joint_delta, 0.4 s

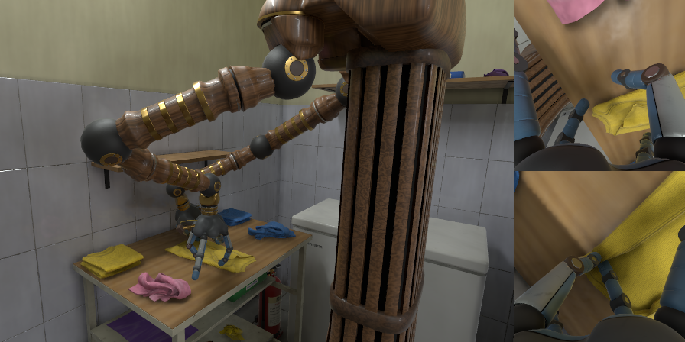R joints 3 59 -96 51 53 -89 -29, 713 -59 34, -1 -44 -90, 6 90 -44, 0, tips 0 -9 182, 146 0 157, 0 10 183, -145 0 158. L joints 47 71 -130 120 -129 69 113, 437 146 76, -1 -1 -100, 91 42 -1, 60, tips 0 40 178, 145 0 159, 0 -40 179, -145 0 159. Torso joints 525. Base. Camera -284 890 592, 57 -81 -17, -82 -58 3

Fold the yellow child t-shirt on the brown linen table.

R499500501501500499500500t500514493i493500506m500480492r509500508 L500500500500500500500499t500499500i502500499m500500500r498500498 B500500500
